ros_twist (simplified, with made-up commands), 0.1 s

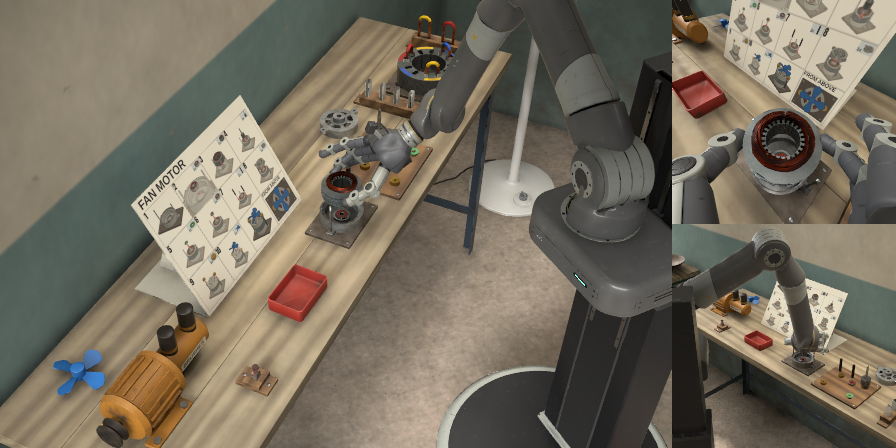R 351 -501 113, 80 -15 -59, -18 -98 1, 86, tips 0 -57 176, 30 95 177, 0 52 178, -30 97 176. Base. Camera 1038 910 1442, -31 -66 -68, -90 43 -1

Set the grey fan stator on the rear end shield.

twist: {linear: {x: -0.004, y: 0.000, z: -0.109}, angular: {x: 0.00, y: 0.00, z: 0.00}}
gripper: {position: 0.071}
thumb: {thumb_x: 0.000, thumb_y: 0.000, thumb_z: 0.000}
index: {index_x: 0.000, index_y: 0.000, index_z: 0.000}
middle: {middle_x: 0.000, middle_y: 0.000, middle_z: 0.000}
ring: {ring_x: 0.000, ring_y: 0.000, ring_z: 0.000}
cmd_vel: {linear: {x: 0.000, y: 0.000}, angular: {z: 0.00}}
